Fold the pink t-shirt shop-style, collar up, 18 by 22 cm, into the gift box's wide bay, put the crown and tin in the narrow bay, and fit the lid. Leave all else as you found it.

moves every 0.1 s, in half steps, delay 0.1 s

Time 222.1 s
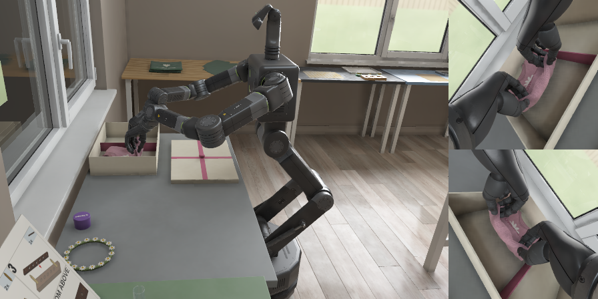C524 R413687663501600500418500443001t517544622i521561626m504559625r487555622l472556609e478644741 L416686634501600500593499464003t517459623i521441625m505442625r488446622l473445609e497635573

R521524502501500487500 L523524503503500488500r500502500
R521524502501500487500 L521524502502500486500i499517494
R520520504501500487500 L520520504502500486500
R518520504502500486500 L516518503501500487500
R514516502501500487500 L514516502501500487500t502475488i499517493l500501500
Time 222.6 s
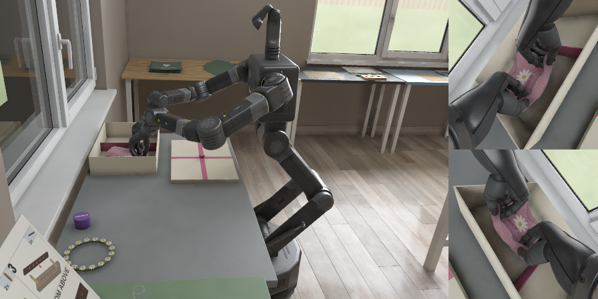C524 R418692663511599501419509443001t517544622i521561626m504559625r487555622l472556609e479645740 L421692635511599501593490464003t517459623i521441626m505442625r487447622l473445609e497636573

R513512501503500488500l500499500 L513512501501500487500
R508506501 L508506501
R504500500502500496500 Li498517493
hold
hold
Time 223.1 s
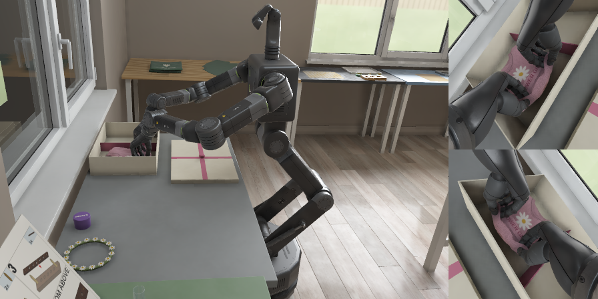C524 R420695663519598502420517443001t517544622i521560626m504559625r487554622l472555609e479646739 L424695635519598502592483464002t517459623i522442626m505442625r487447622l473446609e497637575

hold
R499498502t501517493i500485495m500495498 L500498500t501477490i498516494m500508497
R499500502499500502500t500514494i500486495m500496498 Lt500488496i499509497m500504499r500498499l499496500
R497500501t500509496i500489497m500497499r500501500l500502500 L497498501499500502500t499501500i500502499m499500500r500495499l500495500
R497500501499500502500t498499500i499496499m500499500r500504500l500505500 L496498500t499506501i501499500m500498500r500494499l500495500
R496498500499500502500t498490502i499501500m500502501r500507500l501506500 L496500500t498509501i500496500m500496500r500493500l500494500
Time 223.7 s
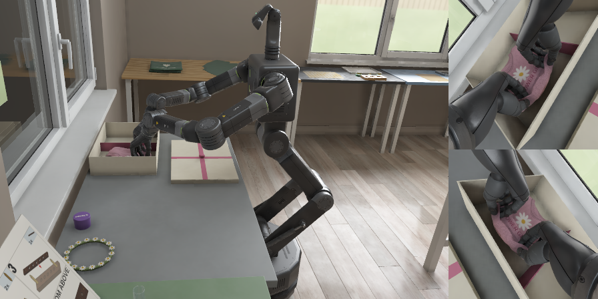C524 R420695663518598502419516443002t517543623i522560626m504559625r487555622l472556609e479646739 L423695635518598502592484464004t517460624i521442626m504442626r487445622l472443609e497637575

R496498500t498491502r500505500l500506500 L496500500501500503500t498506501i500498500m500498500r500497500
R496498500499500502500t498488501i500506499m500505500r500506500l500507500 L496498500t499508500i500495500m500495500r500495500l500493500
R496498498t499496500i500502500m500502500r500502500l500503500 L496498498499500502500t500502500i500499500m500498500r500498500l500497500
R496498498501500503500t500494500i500505500m500505500r500506500l500506500 L496498498499500502500t500504500i500495500m500495500r500494500l500494500e495492502
R496498500501500503500t500498500i500502500m500502500r500503500l500502500 L496498500t500501500i500498500m500498500r500498500l500497500
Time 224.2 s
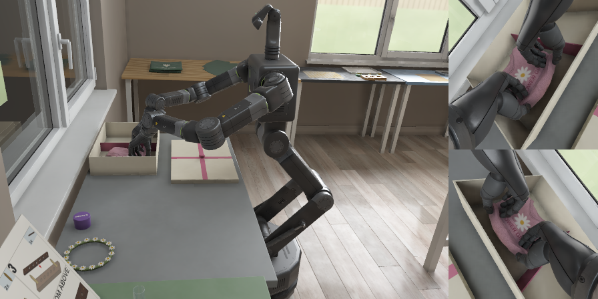C524 R418696663517598502419515443018t515530624i521563625m504563625r487563622l472565609e479646738 L421696635517599502592485464019t515471625i521437626m504437625r487437621l472435609e496637575

R496498500t500495500i500505500m500506500r500506500l500506500 L496498498499500502500t500504500i500495500m500495500r500494500l500494500
R497498501499500502500t500498500i500502500m500502500r500502500l500502500 L497498501499500502500t500501500i500499500m500499500r500499500l500499500
R498490499498500504500t500497500i500504500m500504500r500503500l500504500 L497490501500500504500t500503500i500497500m500497500r500496500l500497500
R500482500498500506500i500502500m500502500l500502500 L497482501500500504500t500501500r500499500l500499500
R500470500499500506500t500498500r500502500 L498468499499500506500t500502500i500497500m500498500r500498500l500498500
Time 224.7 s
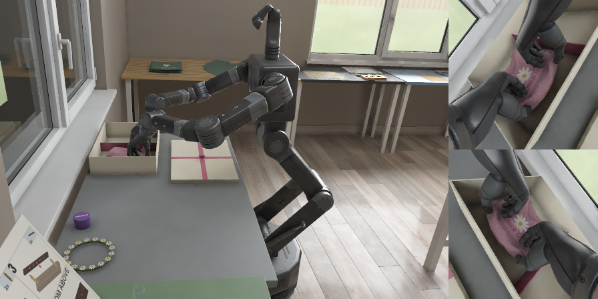C524 R417695663515599502419514443026t515526624i521567625m504568625r487568622l472570609e479646738 L420695635515599502592486464026t515474625i521433626m504433625r487432621l472430609e496636575

R499460502499500506500t500498500i500501500m500501500l500501500 L500460500
R497454501 L500456500498500506500t500502500m500499500r500499500l500498500
R499452502500500504500t500498500i500502500m500501500r500501500l500502500 L500454500499500506500i500499500m500498500r500498500
R500452504499500506500m500501500r500501500l500501500 L500452496499500508500t500502500
R500452509498500510500t500498500i500502500m500502500r500502500l500502500e494482519 L501450492499500508500i500499500m500498500r500498500l500498500
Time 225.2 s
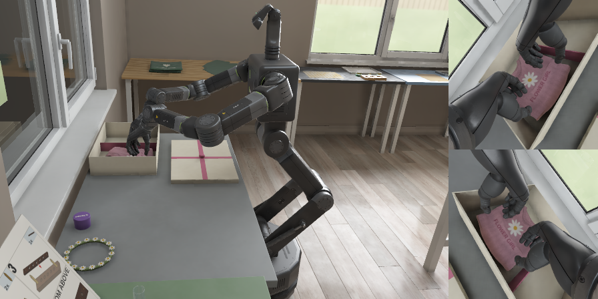C524 R416687663511599501418510443031t515524624i521570625m504570625r487570622l472572609e478643739 L419687635511599501593491464031t515476625i521430626m504430626r487430621l472428609e496633573

R498450514498500510500 L504450486499500508500i500499500
R498450519498500510500i500501500m500502500r500502500l500502500 L503450484498500510500t501502500i500498500m500499500r500499500
R498456519498500510500i500501500 L504456482500500511500m500499500r500499500l500499500
R499464517500500511500 L504464486500500511500
R500478509 L504478491t500501500
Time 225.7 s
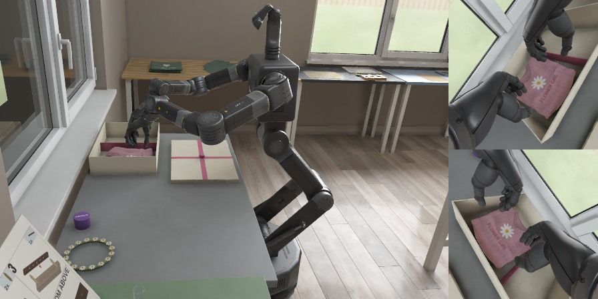C524 R415675666503600500418502443035t515522624i521572625m504572625r487573622l472575609e477639745 L419675631503600500593498464035t515478625i521428626m504428626r487428621l472426609e498629568

hold
R502496501
hold
hold
R501498503
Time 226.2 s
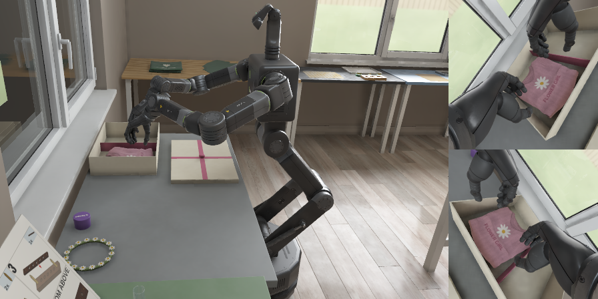C524 R415673667500600500418500443036t515522624i521572625m504573625r487573622l472575609e477639747 L419673630500600500593500464037t515479624i521428626m504428626r487427621l472425609e499629566

R501498507500502500500 B500500502
R502498512 B500500505
R504498517500504500500 B501500508
R503498523500504500500 B501500510
R502498529500506500500 B501500512
R503498532500506500500 B501500515
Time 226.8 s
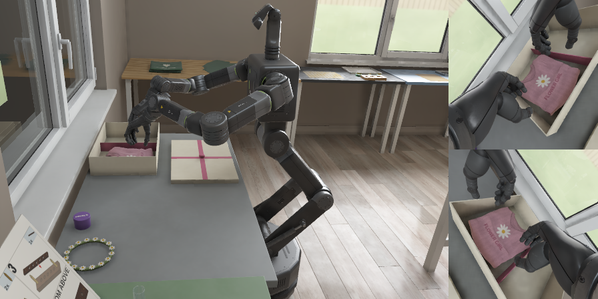C524 R415673667500600500418500443036t515522624i521572625m504573625r487573622l472575609e476639747 L420673627500600500594500466037t515479625i521428626m504428626r487427621l472425609e501629565

R506498537500506500500 L502496501 B501500517
R504498541500508500500 B501500519
R504498545500510500500 B501500520
R503498547500510500500 B501500521
R504498550500510500500 B501500522
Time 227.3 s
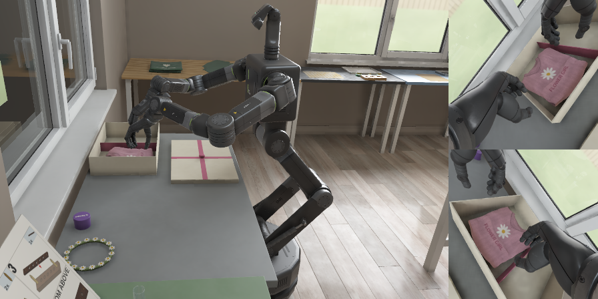C524 R415673667500600500418500443036t515522624i521572625m504573625r487573622l472575609e473639749 L422673618500600500596500472037t515479624i521428626m504428626r487427621l472425609e507629562

R504498552500510500500 B502500523
R505498553500510500500 B502500524
R503498554500510500500e514492543 B502500524
R505498554500510500500 B501500524
R505496553500510500500 B501500524
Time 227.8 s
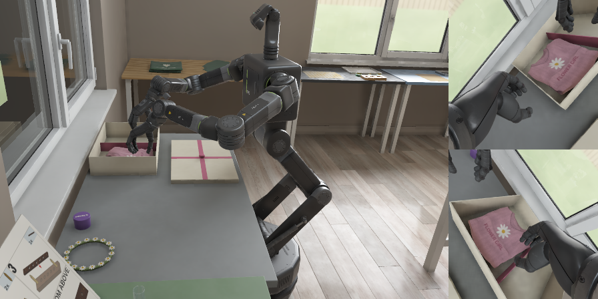C524 R415673668500600500418500443036t515522624i521572625m504573625r487573622l472575609e469639752 L427673606500600500598500481037t515479624i521428626m504428626r487427621l472425609e517629557

R506498551500510500500 B501500524
R504498550500510500500 B502500523
R503500547500508500500 B502500521
R503498543500508500500 B501500519
R502496540500508500500 B501500518
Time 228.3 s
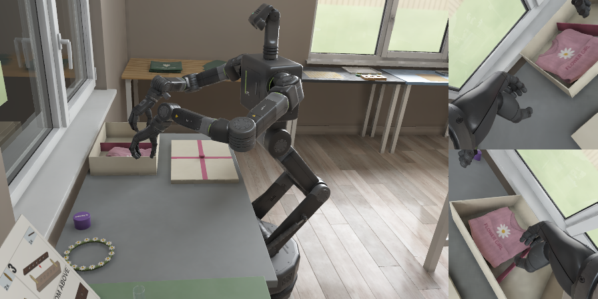C524 R415673668500600499418499443036t515522624i521572625m504573625r487573622l472575609e466638754 L432673596500600500599500488037t515479624i521428626m504428626r487427621l472425609e525629554

R504496537500508500500 B501500516
R503498532500506500500 B501500515
R504500526501506498500 B501500512
R504498521 B501500510
R502498516500502500500 B500500507
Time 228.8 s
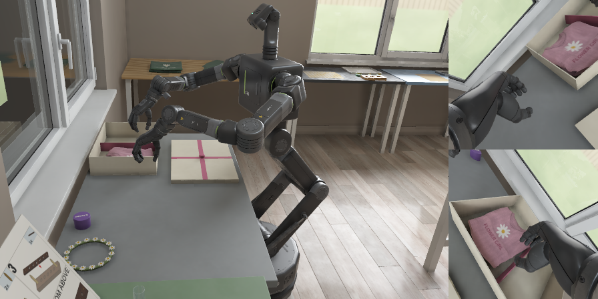C524 R415673668500600499418500443036t515522624i521572625m504573625r487573622l472575609e463637755 L436673588500600500600500494037t515479624i521428626m504428626r487427621l472425609e531629552

R502498510 B500500505
R502496505500502500500
R502496501
hold
hold
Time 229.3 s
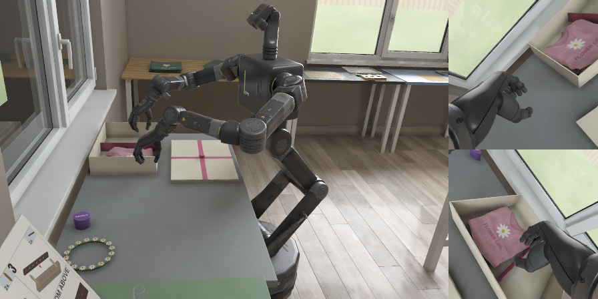C524 R415673668500600499418500443036t515522624i521572625m504573625r487573622l472575609e463636755 L437673587500600500600500496037t515479624i521428626m504428626r487427621l472425609e533629552

hold
R494498498503490503500t500497500i500502500m500502500r500502500l500502500
R487500494503480508500
R481502489504476511500t500494500i500506500m500506500r500506500l500506500
R476504490504476511500t501498500i500502500m500502500r500502500l500502500
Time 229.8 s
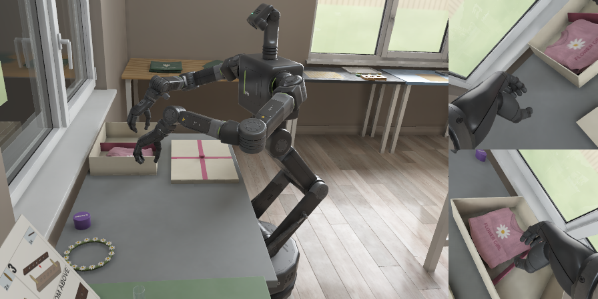C524 R413673667497600501423499437040t514519624i521574625m504574625r487575622l472577609e462636755 L437673587500600500600500496037t515479624i521428626m504428626r487427621l472425609e532629552

R472504488505474509500t501493500i500506500m500506500r500506500l500506500
R471502487504474511500t500498500i500502500m500501500r500502500l500501500
R469502486504474511500t500493500i500507500m500507500r500507500l500506500
R464502487504474511500t500498500i500502500m500502500r500502500l500501500
R463504486504476511500t500493500i500506500m500507500r500506500l500507500
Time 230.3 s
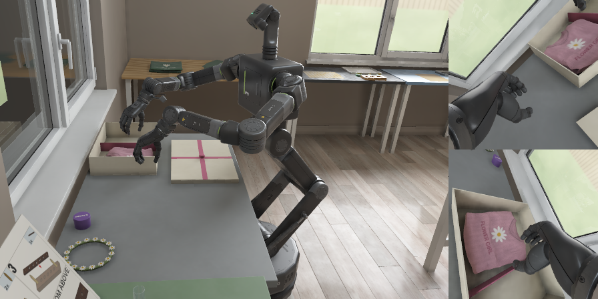C524 R404675664488599504440496420055t515512624i521582625m504582625r487583622l472585610e460635751 L437673587500600500600500496037t515479624i521428626m504428626r487427621l472425609e532629552

R463504484504476511500t500498500i500501500m500501500r500501500l500502500
R463506484504476511500t500493500i500506500m500506500r500506500l501505499
R463504484504474511500t500498500i500502500m500502500r500502500l501500500
R464504487504474511500t500493500i500507500m500507500r500507500l500507498
R464506487504474511500t500498500i500502500m500502500r500502500l499504499
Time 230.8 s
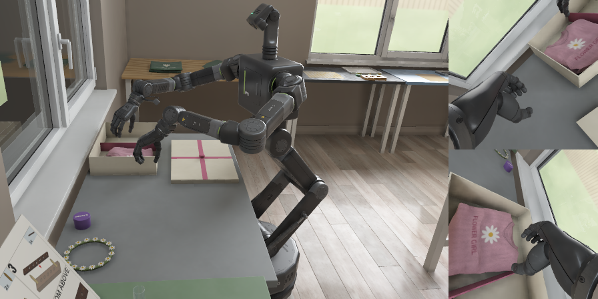C524 R395676661480598504457495410066t515506624i521587625m504587626r487587622l473588610e458635746 L437673587500600500600500496037t515479624i521428626m504428626r487427621l472425609e532629552

R466506487506476511500t500493500i500507500m500507500r500507500l499507497
R469506486506476511500t500497500i500503500m500503500r500503500l500503499
R474508489504474511500t500492500i500508500m500508500r500508500l500507497
R476508490504474511500t500497500i500503500m500503500r501503500l500505498
R479508493504474511500t500493500i500507500m500507500r501507499l500507497
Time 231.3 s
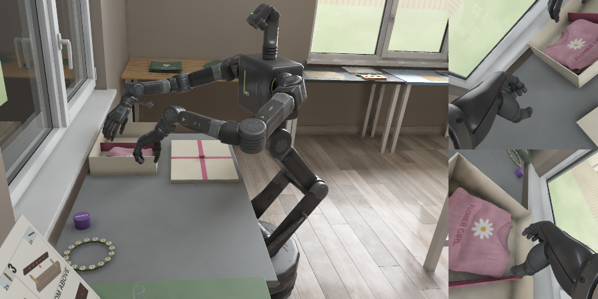C524 R386678658471596503478496403083t515498625i521596626m504596626r487596622l472595607e455635739 L437673587500600500600500496037t515479624i521428626m504428626r487427621l472425609e533629552

R483510495505474509500t500497500i500503500m500503500r500503499l500504498
R490512498505474509500t500492499i500507499m500508500r500507500l499506497
R494512498504476511500i500505498m501507499r500505500l499505497
R500514500503486508500r500505500
R502520501r500503500
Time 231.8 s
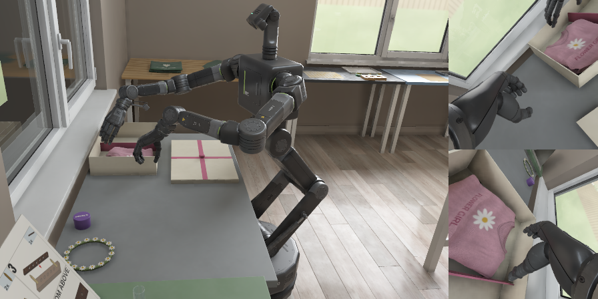C524 R382682657463593500499499400096t515489623i521604624m504605625r488604622l472602604e454635734 L437673587500600500600500496037t515479624i521428626m504428626r487427621l472425609e533629552

R503528499i500501500m500501500
R503534499
R503536499500500500500
R502534501
R502530501
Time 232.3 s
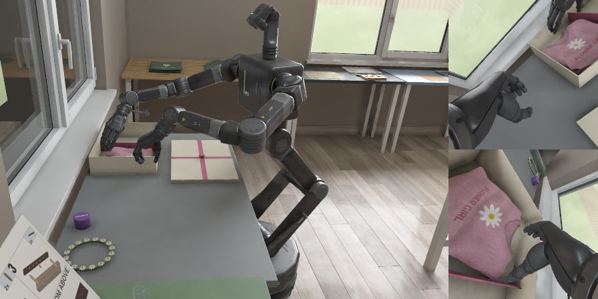C524 R382690656463593500499500400096t515488623i521606624m504607625r488607622l472601604e455638732 L437673586500600500600500496037t515479625i521428626m504428626r487427621l472425609e533629552

R502522501
R502512501
hold
hold
R504498500
hold
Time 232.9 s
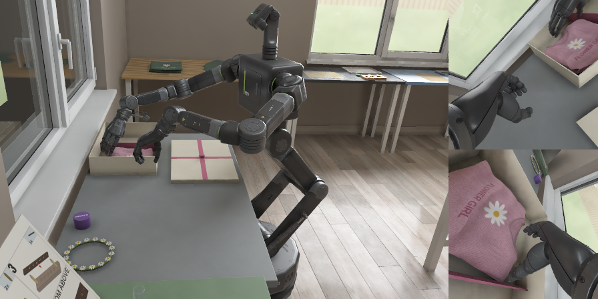C524 R382694657463593500499499400096t515488623i521606624m504607625r488607622l472601604e456641731 L437673587500600500600500496037t515479624i521428626m504428626r487427621l472425609e533629552

R502498501
hold
hold
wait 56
R503502499
R503506499
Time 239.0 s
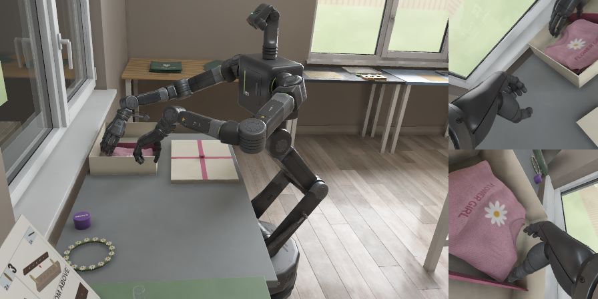C524 R382694657463593500499499400096t515488623i521606624m504607625r488607622l472601604e456641731 L437673587500600500600500496037t515479624i521428626m504428626r487427621l472425609e533629552

R504512500
R502514501500502500500
R502516501e500502496
R502516501e500500496
R504516502
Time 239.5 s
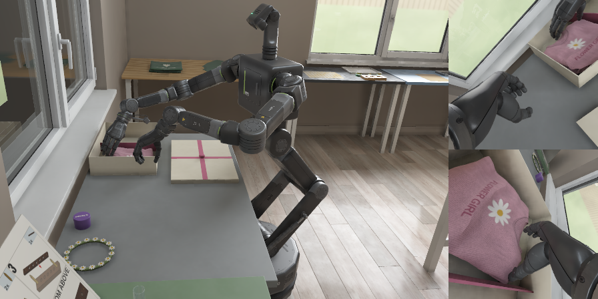C524 R382698656463593500498500400096t515488623i521606624m504607625r488607622l472601604e457642730 L437673587500600500600500496037t515479624i521428626m504428626r487427621l472425609e533629552

R504516500
R503516499500502500500
R503514499
R502514501
R502510501t501499500
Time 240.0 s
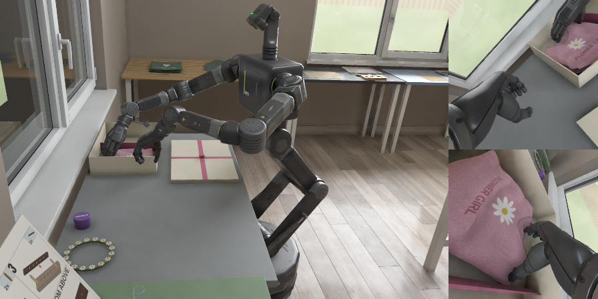C524 R383702656463593501498500400096t515488623i521606624m504607625r488607622l472601604e457643729 L437673587500600500600500496037t515479625i521428626m504428626r487427621l472425609e533629552

R502506501
hold
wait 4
Rt502501501
R503498499500502500500t502504501i500498501m500497500r500497500l500502499
Rt501502501i500496501m500499500r500498500l500501500
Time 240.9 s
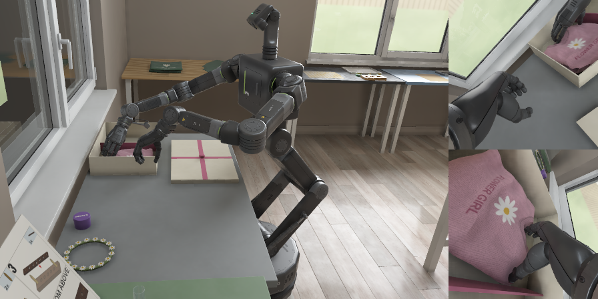C524 R383703656463593501498500400096t514487623i521606624m504607625r488607622l472601604e457643728 L437673586500600500600500496037t515479624i521428626m504428626r487427621l472425609e533629552

R502498494t501510503i500490502m500495501r500493500l500497502
R502500494t501515504i500489502m500495501r500491500l500494503
R503500493499502502500t501520504i500488501m500493500
R502500494t501518503i500491501m500495500
R502502494500502500500t502523502i500489501m500494500r500498500
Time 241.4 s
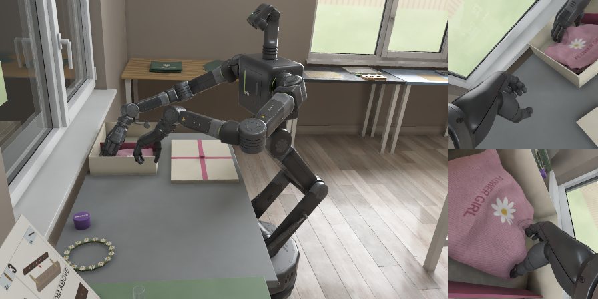C524 R383703655463593502496500400085t513497625i521595626m504600626r488597622l472596607e457643728 L437673587500600500600500496037t515479624i521428626m504428626r487427621l472425609e532629552

R503502493t503520500i500491500m500495500r500497500l500499500
R505502493498502499500t503519499i500490500m500494500r500497500
R505502493i500493499r500496500l500498501
R504502495500502500500t503509498i500493499m500495500r500495500l499498501
R503502493t504516494i500482496m500481498r500491500l499495501
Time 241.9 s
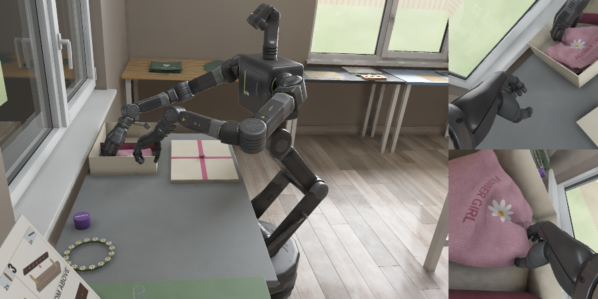C524 R383703654462593502495500400049t512522626i521580626m504591626r488592622l473591608e457643727 L437673587500600500600500496037t515479625i521428626m504428626r487427621l472425609e532629552

R503502493500502500500t503512496i500485498m500483499l499497500
R503500493500502500500t502497499i500499500m500494500r500498500l500499500
R504498495500504500500t500485502i500509502m500502501r500496500l500498500
R505498493t500476502i500519501m500510500r500501500l501500500
R502500494t500488501i501508500m500499500r500494500l500494500
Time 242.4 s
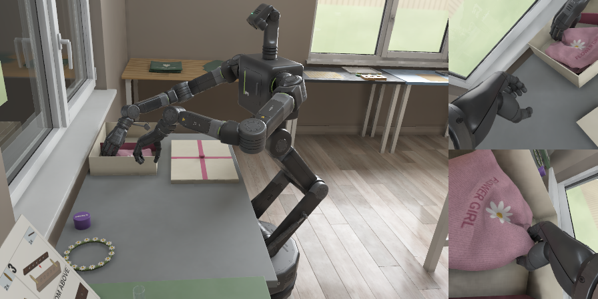C524 R383703653463593503493500400033t515526623i520571625m504578625r488585622l472588609e457643726 L437673587500600500600500496037t515479624i521428626m504428626r487427621l472425609e533629552

R503500493500502500500t500487500i501511500m500503500r500501500l500499500
R502500494502504501500t500493500r500499500
R503500493t501493500i501509500r500502500l500502500
R503500493501504498500t501501500i501504500m500499500r500499500l500499500
R501500492501504498500t501505500i500499500m500499500r500496500l500496500
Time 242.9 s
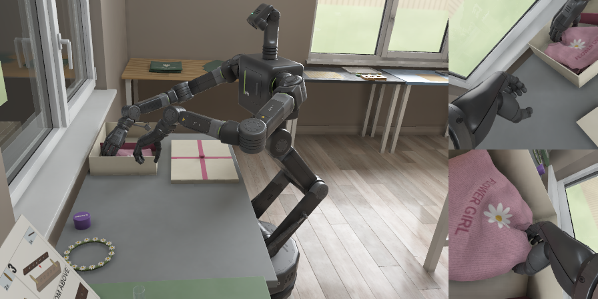C524 R383703651462593504490501400060t515507624i521582625m504583625r488583622l472585609e457643725 L437673587500600500600500496037t515479625i521428626m504428626r487427621l472425609e532629552

Rt501515499i500492500m500497499r500494500l500493500
R503500493502504501500t501524497i500488499m500495499l500495500
R502500494t502528495i500484498m500492499r500495500l500496500
Rt501518496m500492499r500494500l500495500
Rt500504500i500493500m500493500r500492500l500492500
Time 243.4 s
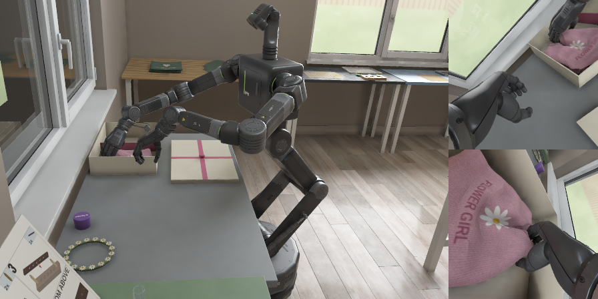C524 R383703649463593506487501401030t516530622i521572624m504577624r488577622l472578609e457643724 L437673586500600500600500496037t515479624i521428626m504428626r487427621l472425609e533629552

Rt499496502m500495500r500491500l500491500
Rt499493503m500497501
Rt499494502m500498501r500495500l500495500
Ri500500501m500498501r500496500l500496500
Rt500497501
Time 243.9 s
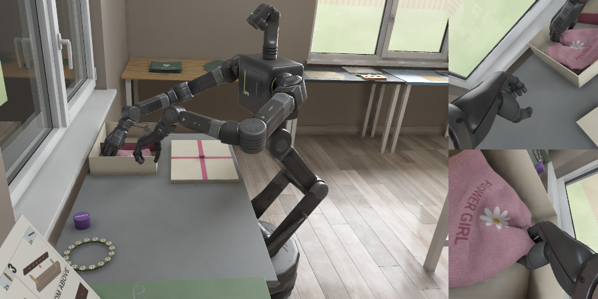C524 R383703649463593506487501401022t515530623i521566624m504569625r488566622l472568609e457643724 L437673586500600500600500496037t515479624i521428626m504428626r487427621l472425609e533629552

Rr500498500
Rm500499500r500498500l500498500
Rt500499500i500499500
hold
Rr500499500
Rt500499500
R501498503t500497500i501502500m500502500r500503500l500503500
R501494503t500498500m500501500r500505500l500505500
R501490503t500493500i500508500m500507500r500512500l500510500
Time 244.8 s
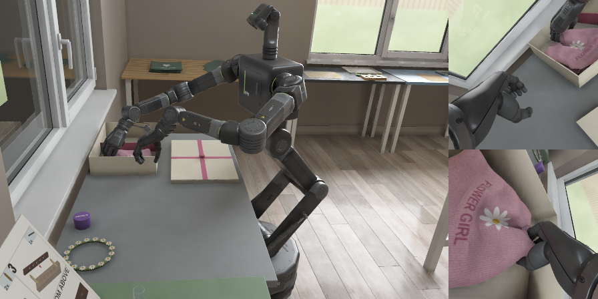C524 R383703649463593506487501401025t515526624i521566625m504568625r488562622l472564609e457643724 L437673586500600500600500496037t515479624i521428626m504428626r487427621l472425609e533629552

R502486501t500498500i500504500m500502500r500507500l501507500
R503482499t500494500i500507500m500506500r500510500l501510500
R503482499t500498500i500502500m500501500r500503500l500504500
R502480501t500493500i500507500m500507500r500507500l500507500
R501478503t500498500i500501500m500501500r500501500l500501500
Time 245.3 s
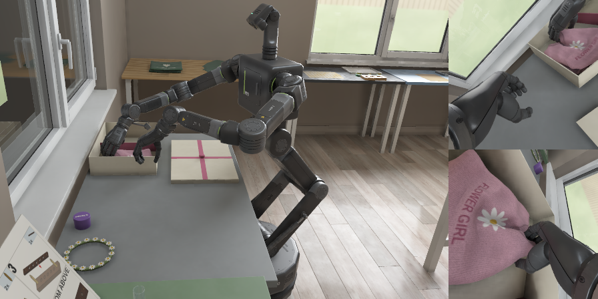C524 R383700650463593506487501401039t515520624i521574625m504574625r488575622l472577610e456642725 L437673587500600500600500496037t515479624i521428626m504428626r487427621l472425609e533629552

R503474503t500494501i500506501m500506500r500506500l500506500
R503472503t500498501i500501501m500501500r500502500l500503500
R504468506t500493500i500507500m500507500r500507500l500507500
R503466508t501500500i500500499m500501500r500501500l500504500
R503464508t500495500i500506500m500506500r500505500l500504500
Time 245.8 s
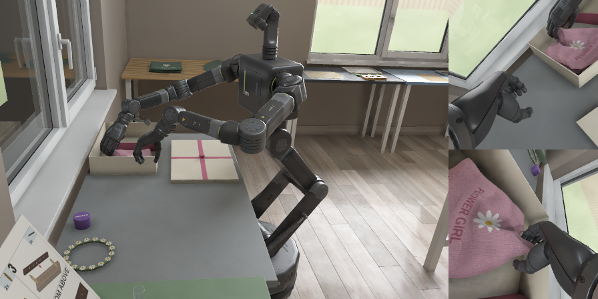C524 R384695650463593506487501401050t515514625i521579626m504579625r488580622l472583610e456640727 L437673586500600500600500496037t515479625i521428626m504428626r487427621l472425609e533629552

R503466508t500499500i500501500m500501500r500501500l501500500
R504468506t500493500i500507500m500506500r500506500l500504499
R504470506t500498500i500501500m500501500r500501500l500500499
R504474506t500494500i500506500m500506500r500506500l500503500
R504478506t500490500i500510500m500510500r500510500l500506498
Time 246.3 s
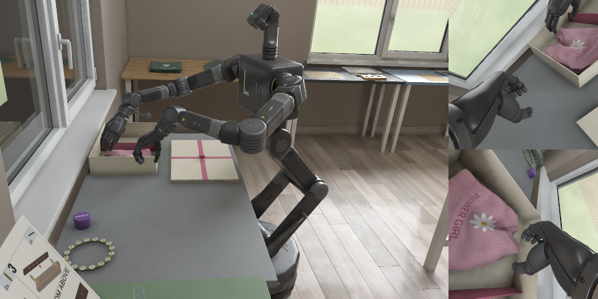C524 R384687652463593506487501401063t515508625i521586625m504585625r488586622l472588609e455638730 L437673586500600500600500496037t515479624i521428626m504428626r487427621l472425609e533629552

R503486503m500510500
Rl500505498
hold
R503498499
hold
hold
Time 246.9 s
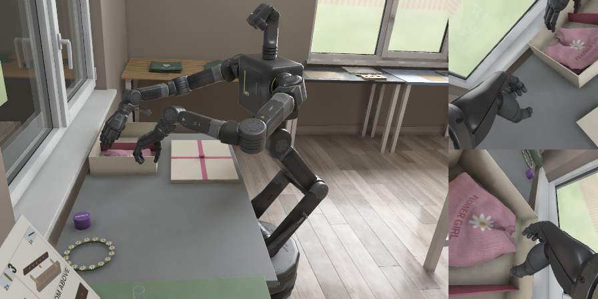C524 R384685653463593506487501401083t515498625i521595626m504596625r488596622l472595607e454637731 L437673587500600500600500496037t515479624i521428626m504428626r487427621l472425609e533629552

R503502503498496499500t500498500i500502500m500502500r500503500l500502499
R505508504497492501500t500497500i500504500m500504500r500504500l500503499
R503512508496490500500t500493500i500506500m500507500r500507500l500505498
R504512506496490500500t500497500i500503500m500503500r500503499l500503499
R503512508496490500500t500494499i500505499m500506500r500506499l500506497
R506514507496490500500i500504499m500505500r500505500
